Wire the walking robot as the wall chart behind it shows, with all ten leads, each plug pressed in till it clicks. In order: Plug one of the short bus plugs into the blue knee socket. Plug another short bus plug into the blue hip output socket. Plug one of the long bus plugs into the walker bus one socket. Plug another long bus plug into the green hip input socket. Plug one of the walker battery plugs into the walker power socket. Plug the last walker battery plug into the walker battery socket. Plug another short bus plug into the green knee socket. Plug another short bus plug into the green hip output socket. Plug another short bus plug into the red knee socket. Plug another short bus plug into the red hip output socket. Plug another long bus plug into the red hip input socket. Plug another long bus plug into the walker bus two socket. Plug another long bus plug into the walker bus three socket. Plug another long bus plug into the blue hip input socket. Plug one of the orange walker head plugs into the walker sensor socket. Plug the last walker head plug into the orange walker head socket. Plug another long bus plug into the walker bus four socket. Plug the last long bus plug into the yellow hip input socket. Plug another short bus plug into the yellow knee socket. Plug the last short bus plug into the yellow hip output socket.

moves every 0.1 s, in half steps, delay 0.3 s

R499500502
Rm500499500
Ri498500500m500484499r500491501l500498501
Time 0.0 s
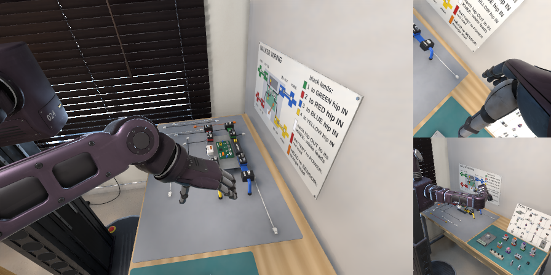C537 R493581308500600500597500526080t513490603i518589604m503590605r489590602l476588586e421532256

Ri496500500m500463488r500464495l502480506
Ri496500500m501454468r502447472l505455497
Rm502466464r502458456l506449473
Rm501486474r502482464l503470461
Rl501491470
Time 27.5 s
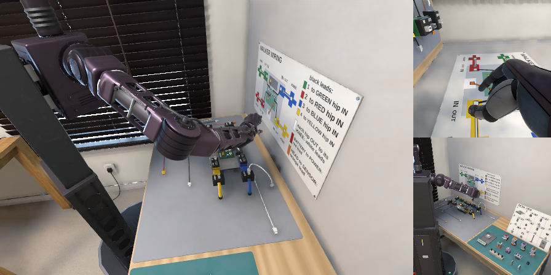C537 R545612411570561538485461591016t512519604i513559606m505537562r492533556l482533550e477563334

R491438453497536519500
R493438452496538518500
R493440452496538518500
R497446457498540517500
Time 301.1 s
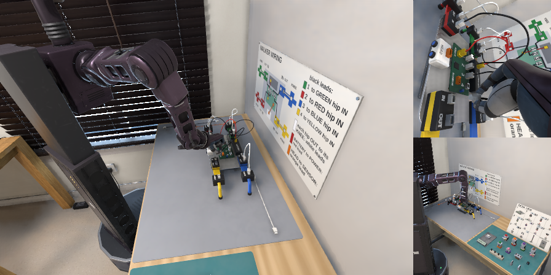C537 R507628394548588499537481591001t508529604i514549605m506538553r491535547l482535543e466529359

R538494504496480470500
R536496503497478472500
R532502504497478474500
R530508502500480475500
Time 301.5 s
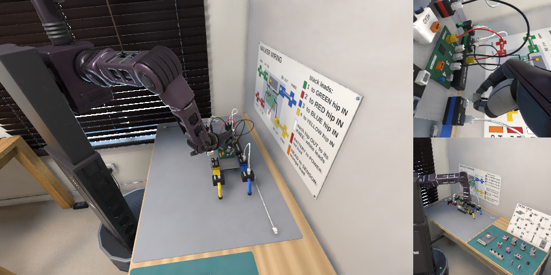C537 R518626395565576504519478596001t508529604i514549605m506538553r491535547l482535543e468533361

R521516503501486479500
R513522503501490487500
R505518503500496494500
R501510502
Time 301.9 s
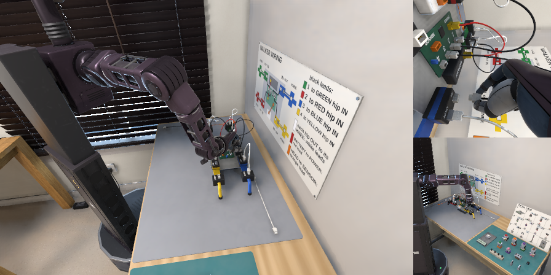C537 R524627395575564514502477597001t508529603i514549605m506538553r491535547l482535543e470540363

R499502502499500498500
hold
hold
R501502502504504499500
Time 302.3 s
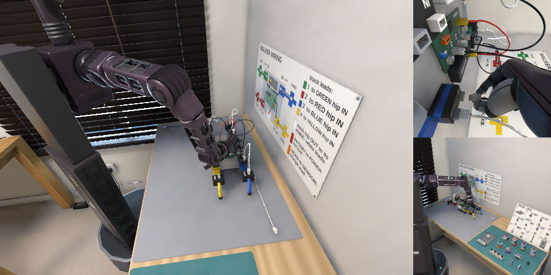C537 R525630396577562516499477597001t508529603i514549605m506538553r491535547l482535543e471543364

R501504502507508496500
R499506502509508495500
R499506502507508496500
hold
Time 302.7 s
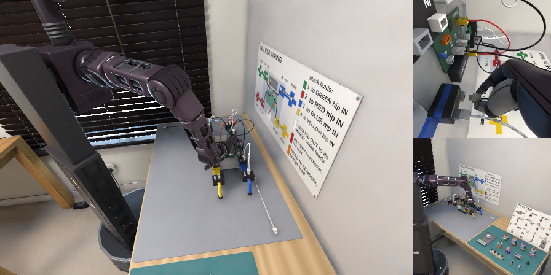C537 R525630396578561515501474597001t508529603i514549605m506538553r491535547l482535543e472545365

R499502502
hold
hold
hold
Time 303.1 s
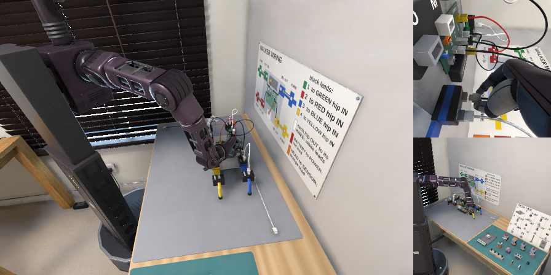C537 R525631396579559515504471596001t508529603i514549605m506538553r491535547l482535543e472547365

hold
R499500502
R499504502502500499500
R499506502504502501500
R499508502506502500500
R499508502508502500500t507519493r500501500
hold
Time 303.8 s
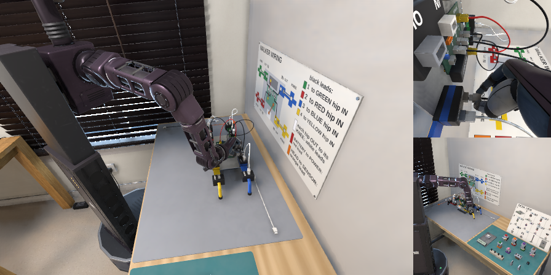C537 R525632396579559515504470595001t508530603i514549605m506538553r491535547l482535543e472548366

hold
hold
R501506502502502501500
R501510502509504502500
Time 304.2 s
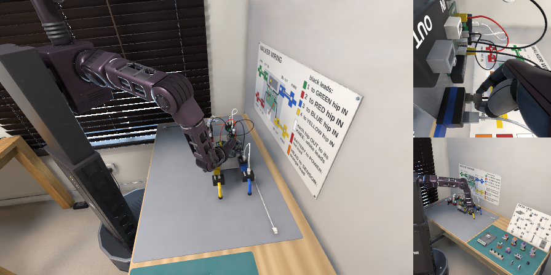C537 R525632396580558517505466594001t507530603i514549605m506538553r491536547l482535543e472550366

R498512501511504501500
R498514501511504501500
R501512502
R501508502502502501500t510518493
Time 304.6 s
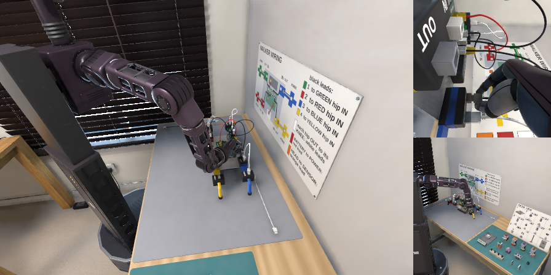C537 R525633396580558518507462592001t507530603i514549605m506538553r491536547l482535543e472551367

hold
hold
R499502504
R500500506t508513496i502485494
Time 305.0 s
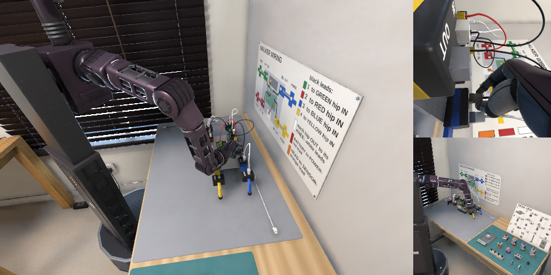C537 R525634396580557519508459591000t506531603i514549605m506538553r491536547l482535543e473553368

Rt503505499i501495499
R499500504t500499500i500501500
Rt500498500i500503500
Rt501497500i500504500
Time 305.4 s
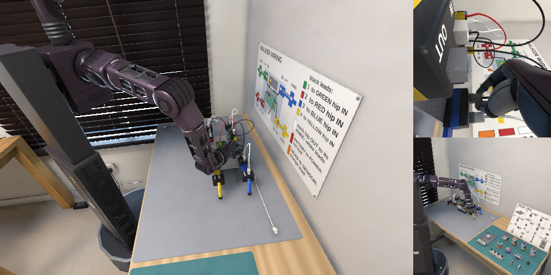C537 R525634396580557518509459591001t506530603i513550605m506538553r491536547l482535543e473553367

Rt501498500
Ri500501500
Rt501499500
Rt501499500
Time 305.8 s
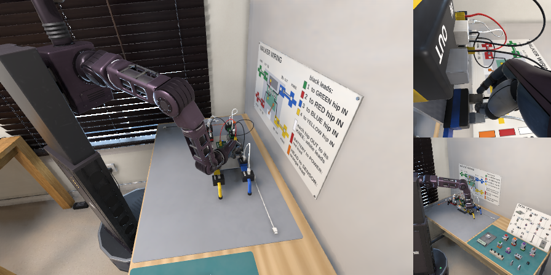C537 R525634396580558518509459591005t506528603i514553605m506538553r491536547l482535543e473553367

hold
Rt501498500
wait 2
R494494500
R487490499
R476482502499498502500
R463476508498496507500t502494501i499506500m500499504r500498502l500498502
R446474521496494516500t504494501m500498506r500499503l500499502
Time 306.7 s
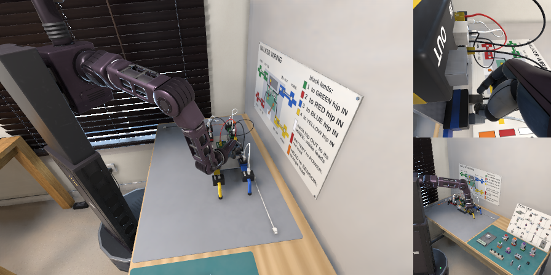C537 R525634396580558518509459591007t507526603i513554605m506538553r491536547l482535543e473552367

R435476534492490523500t504495501m500499506r500499506l500499505
R426480549489486530500t503498501m500500505r500499504
R422482556488482534500t502499501m500500502r500500503
R420482559487482537500m500500502r500500502
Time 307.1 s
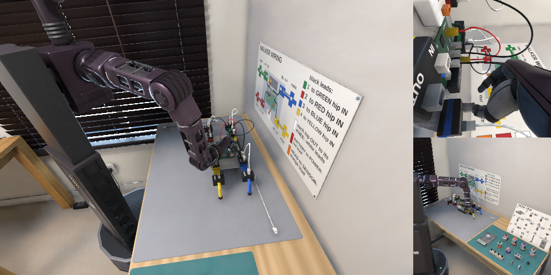C537 R518630398576562519509461592013t509521604i513558605m506537556r491535549l482534545e472545365

R420482559487482537500m500500502l501500501
R423484560487482537500
R425486561487482537500r500500501
R434490563487484537500l500499501
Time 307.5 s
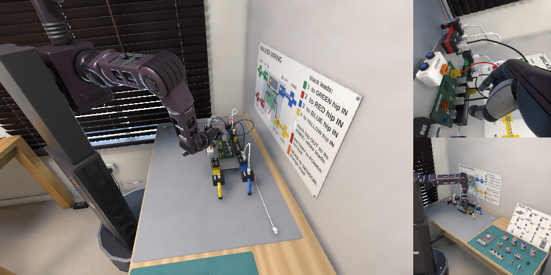C537 R500626409556580520507472596016t512519605i513560605m506536561r491534554l482534549e468531361

R446492568487484537500
R460496573489482536500
R470500574488484534500e511540501
R480504563487488530500
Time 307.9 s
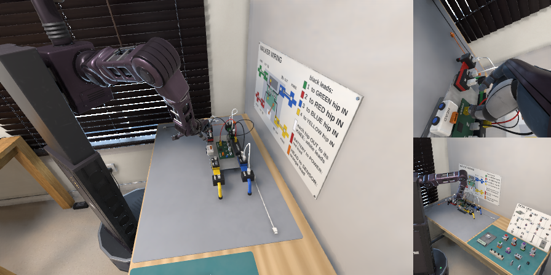C537 R485624421532593517501482598016t512519605i513560605m506536562r491534555l482533550e468528361

R479502560491488527500
R480502555492488525500
R476500564491486529500
R476504573488486532500
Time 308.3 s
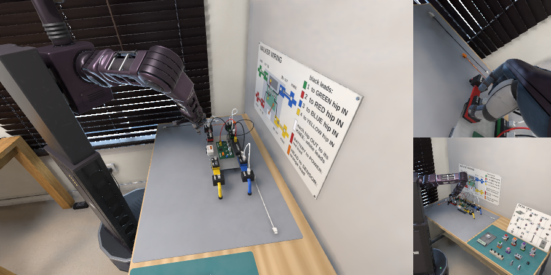C537 R480624432511599512495489599016t512519605i513560605m506536562r491534555l482532550e469533362

R481506584488484534500
R487510590488484534500
R496512600488484534500
R502516609488486532500
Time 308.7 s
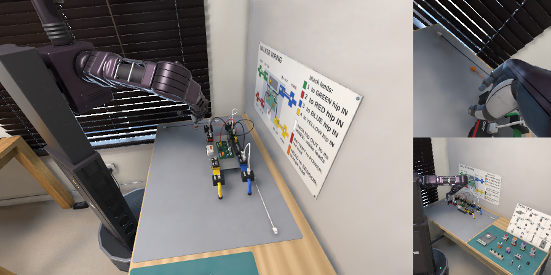C537 R474625446487599504486495599016t512519605i513560605m506536562r491534555l482532550e475547371

R507518618488486532500
R509520618487486530500e507566649
R510520613489486530500e494554661
R508520606491486527500e476540666
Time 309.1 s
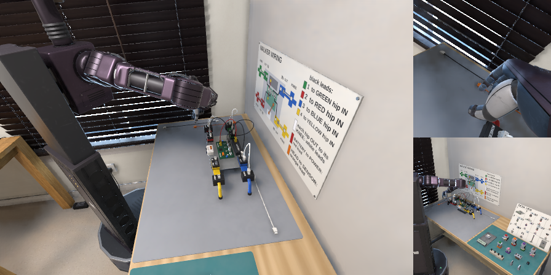C537 R473627464467594494477498597016t512519605i513560605m506536562r491534555l482532550e480560386

R505516579493490520500
R502508553495494512500
R502504524495498505500
hold
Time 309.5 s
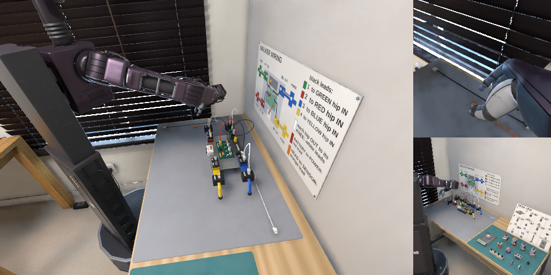C537 R475631489446582482467499594016t512519605i513560605m506536562r491534555l482532550e477573425

R500500500499500498500
hold
R498500499
hold
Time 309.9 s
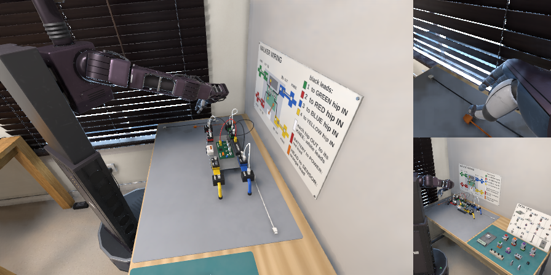C537 R475632494443579479465500594016t512519605i513560605m506536562r491534555l482532550e474574433

R498502499
R498514499e500516500
R498530501e500532500
R498548501e499548502
